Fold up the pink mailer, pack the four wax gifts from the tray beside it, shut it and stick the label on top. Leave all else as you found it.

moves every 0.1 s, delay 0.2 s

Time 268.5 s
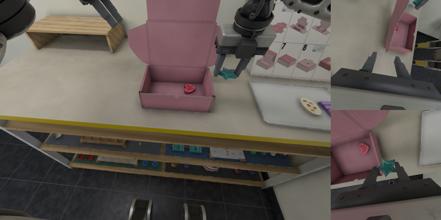C550 R543561337502599514600499492049e600520288 L462540375556582490494491401050e436512311 E505550

R470515506500501501500
R477517504
R485519502
R493512501
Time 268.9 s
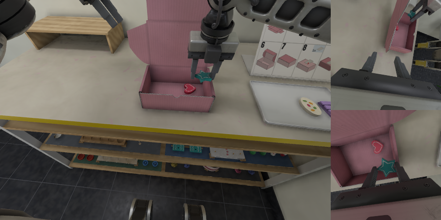C550 R526568340501599513600500491049e586523296 L462540375556582490494491401050e436512311 E505550

R498504500
hold
hold
R501513500
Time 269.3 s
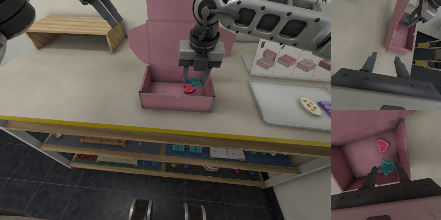C550 R523572340501599513600500491049e585525297 L462540375556582490494491401050e436512311 E505550

R501527500
R501533500
R500531500
R500525500
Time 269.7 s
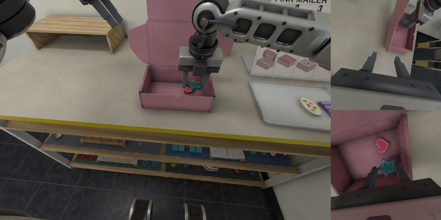C550 R524579340501599513600500491049e585529297 L462540375556582489494491401050e436512311 E505550

R500520500
R500514500
R500508500
R500504500
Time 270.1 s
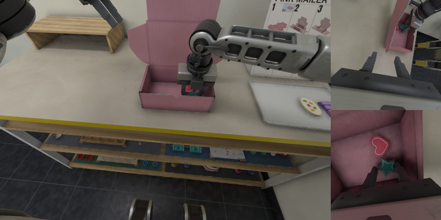C550 R524590340501599513600500491049e585534297 L462540375556582489494491401050e436512311 E505550

hold
hold
hold
R500500500500500500511
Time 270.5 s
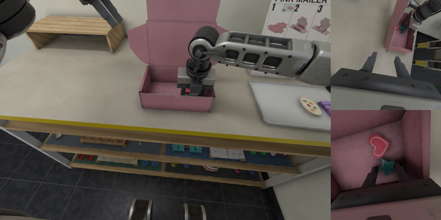C550 R524591340501599513600500491049e585534297 L462540375556582489494491401050e436512311 E505550

hold
hold
hold
R500497500
R501491500
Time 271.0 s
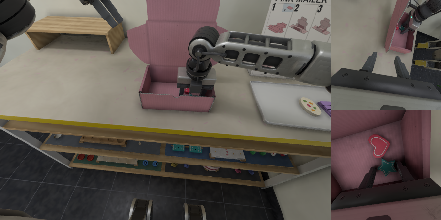C550 R524591340501599513600500491060e585534297 L462540375556582489494491401050e436512311 E505550

R501481499
R501470499
R500461500
R500458500
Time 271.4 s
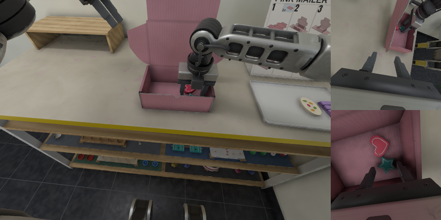C550 R524583340501599514600500491060e586530297 L462540375556582489494491401050e436512311 E505550

R499467500
R500484500
hold
hold
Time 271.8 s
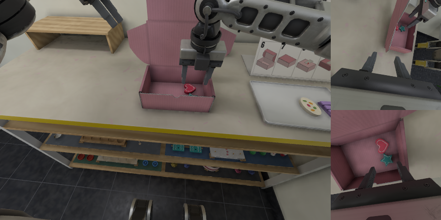C550 R524570340501599514600500491060e585524297 L462540375556582489494491401050e436512311 E505550

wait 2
R506493499
R513486499
R520485498501504500500
R525488498500509500500
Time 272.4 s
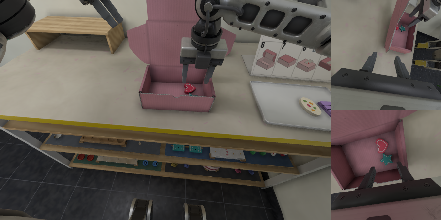C550 R525569340501599513600500491060e586524296 L462540375556582489494491401050e436512311 E505550

R530490497500514500500
R533490497500517500500
R537492497500519499500e521493485
R539494497500519499505 Le494501499
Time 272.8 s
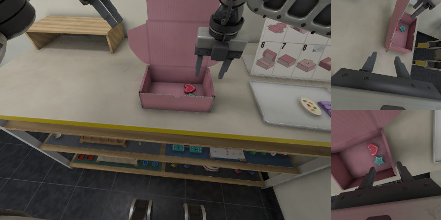C550 R537563338503599514597500475060e596521291 L462540375556582489494491401050e436512311 E505550

R541495497500518500500 Le494501499
R543496497499518500507
R545498496499518500500
R547500496500518500506
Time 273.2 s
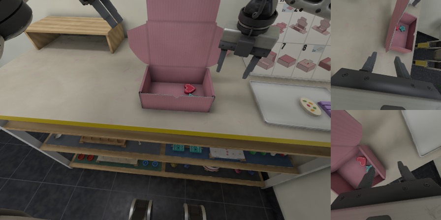C550 R555560337507599512586500449071e605520283 L462540375556582490495491401050e435512311 E505550

R546502495500518500500
R544503494500519500506
R545504495500519499500
R547506496500518499506
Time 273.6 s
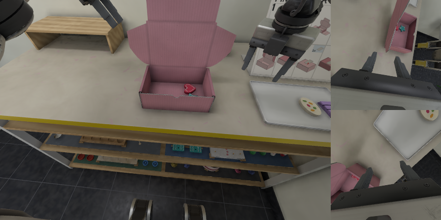C550 R572560335509599510572500430077e612521276 L462540375556582490494491401050e435512311 E505550

R547507497500518500500
R546508497500518500506
R545509496500518499500
R543511496500518499506
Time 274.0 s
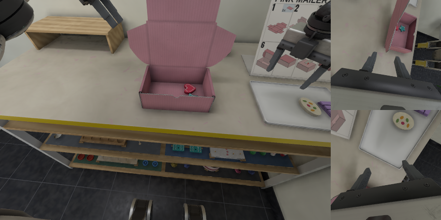C550 R595563333512599506546500411095e620524265 L462540375556582490494491401050e435512311 E505550

R541512496500518500500
R538514496500519500500
R534516496500519500500
R530518497500517499500
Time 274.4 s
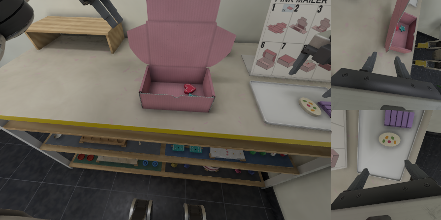C550 R611567331513599503524500403101e622525261 L462540375556582490494491401050e435512311 E505550

R525520497500515499500
R520522497500512500504
R514522498501506500500
R508523500501502500497
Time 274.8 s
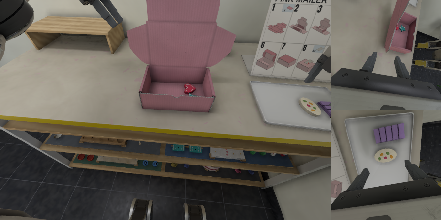C550 R625576330514599499495499400102e623529259 L462540375556582490494491401050e435512311 E505550

R503525500
R500525499
R500520499
R500513500e500500501
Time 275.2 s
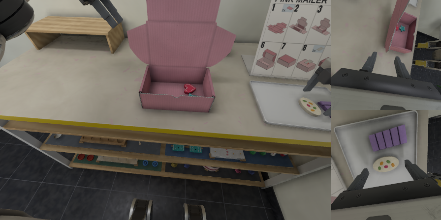C550 R629586329514599499492500400102e624531258 L462540375556582490494491401050e435512311 E505550

R500507501
R499502500500500500503
hold
R500501500500500500497
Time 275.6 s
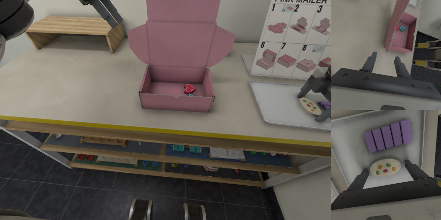C550 R629592329514599499492500400102e624532258 L462540375556582489494491401050e435512311 E505550

hold
hold
hold
R500501500500500500497
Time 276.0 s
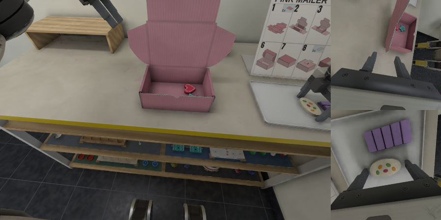C550 R628592329514599499492500400102e624532258 L462540375556582490494491401050e435512311 E505550

hold
R500501500500500500497
hold
R500501500500500500497
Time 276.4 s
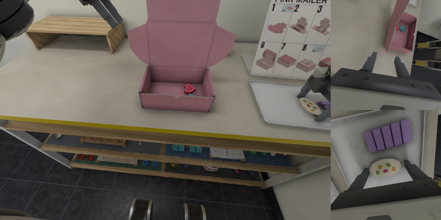C550 R628592329514599499492500400096e624532258 L462540375556582490494491401050e435512311 E505550

hold
R500501500500500500497
hold
R500501500500500500497
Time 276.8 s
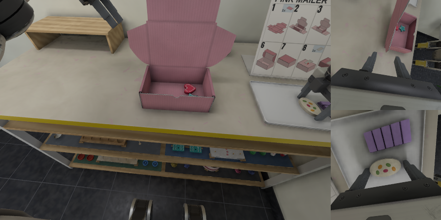C550 R628592329514599499492500400091e624532258 L462540375556582490494491401050e435512311 E505550

hold
R500501500500500500497
hold
R500501500500500500497
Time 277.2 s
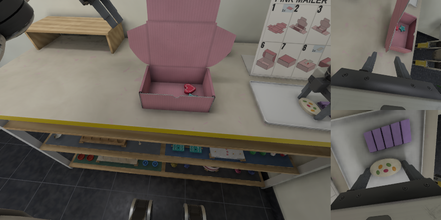C550 R628592329514599499492500400085e624532258 L462540375556582490494491401050e435512311 E505550

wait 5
R501494500
R501486500
R499479501
R496477501
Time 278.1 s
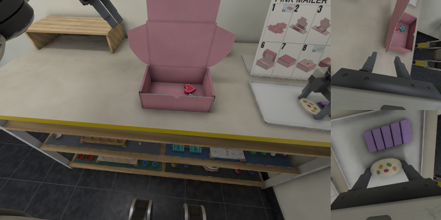C550 R628591329514599499492500400084e624532258 L462540375556582489494491401050e435512311 E505550

R492477501
R487477502500499500500
R480477504500493500500
R475478506500488500500
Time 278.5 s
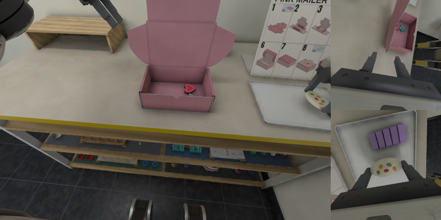C550 R627582329514599499492500400084e624529258 L462540375556582489494491401050e435512311 E505550

R471481507499485500500
R469483507499484500500
R465485508500485500500
R462487509500485500500
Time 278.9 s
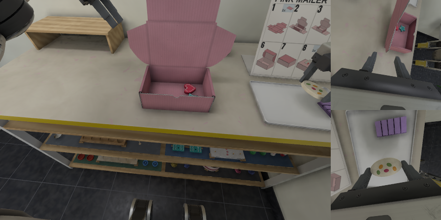C550 R615571332514599501510500401084e622526262 L462540375556582489494491401050e435512311 E505550

R459488510500484500500
R458489510500484500500
R456490510500485500500e486492519
R455491510500485500500 Le492502499
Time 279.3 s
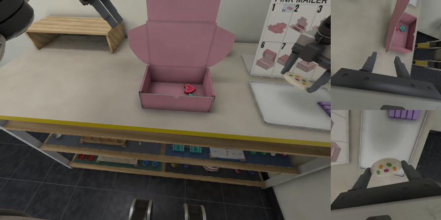C550 R600566336514599504530500405084e619525267 L462540375556582489494491401050e435512311 E505550

R455492510500485500500
R454493510500485501500 L499500500501500499500
R454495511500484501500 Le500500500
R454496511500484500500 Le506498501
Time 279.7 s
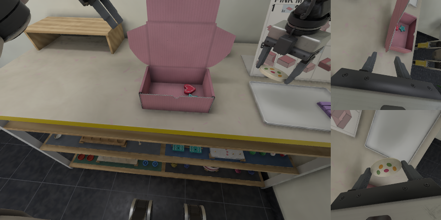C550 R579563341512599507554500416084e610521279 L462540375556582490494491401050e432514311 E505550

R453497510500485500500 Le504499501
R452498510500485500500 Le499500501
R453501511500484500500 Le499500501
R455502511500484501500 Le500499501
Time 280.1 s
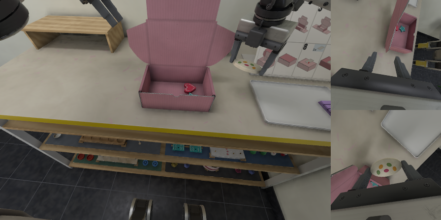C550 R558559345510599510572500431084e598519289 L462539375557582490494492400050e433512310 E505550

R456503510500485501500 Le500499501
R456504510500485500500 Le500500501
R457504510501485500500 Le500500501
R459504509501485500500 Le500500501
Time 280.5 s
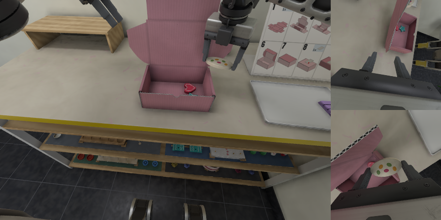C550 R538561350507599511586500449084e584519296 L462539375557582490494492401050e433512310 E505550

R461505508500484500500 Le500500501
R463506507500484500500 Le500500501
R465507507500485501500 Le500500501
R468507506500486501500 Le500500501
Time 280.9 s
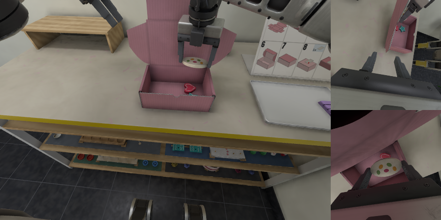C550 R523562354505599513595499468084e574519300 L462539375557582490494492400050e433512310 E505550

R471509505501489500500 Le500500501
R474511505501493500500 Le500500501
R480514504 Le500499501
R486515503 Le500499501
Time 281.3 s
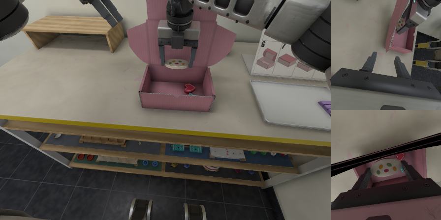C550 R508566356502599513599500488084e562521302 L462539375557582490494492401050e433512310 E505550

R492510501 Le500500501
Le500500501
Le499500501
Le500500502
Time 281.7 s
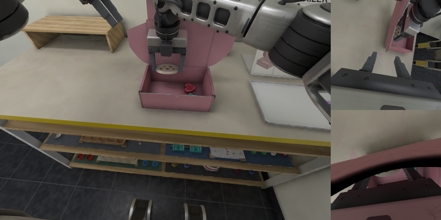C550 R502571357501599513600500491084e555523303 L462539375557582490494492401050e433512310 E505550

Le500500501
Le500500501
Le500499501
R500502500
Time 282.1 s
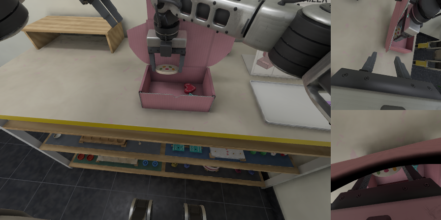C550 R502571357501599514600500491084e555523303 L462539375557582490494492401050e433512310 E505550

R500514500
R500527500
R501533501
R501531501
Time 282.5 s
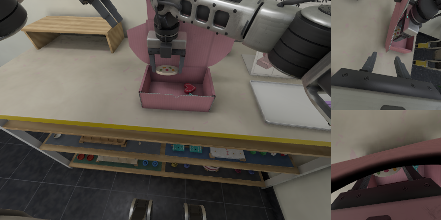C550 R502574358501599514600500491084e556525303 L462539375557582490494492400050e433512310 E505550

R501526500
R500520500
R500514500
R499508500
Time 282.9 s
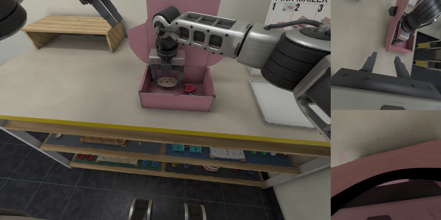C550 R502588358501599514600500491084e556532303 L462539375557582490494492400050e433512310 E505550

R499503500
hold
hold
hold
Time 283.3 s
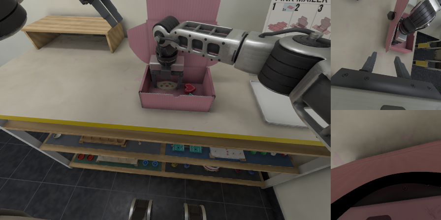C550 R502591358501599514600500491084e556533303 L462539375557582490494492400050e433512310 E505550

R500500500500500500509
hold
hold
hold
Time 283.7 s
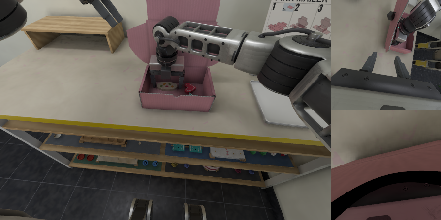C550 R502591358501599514600500491093e556533303 L462539375557582490494492400050e433512310 E505550

R500497500
R500491500
R500481499
R500471497
R499463493
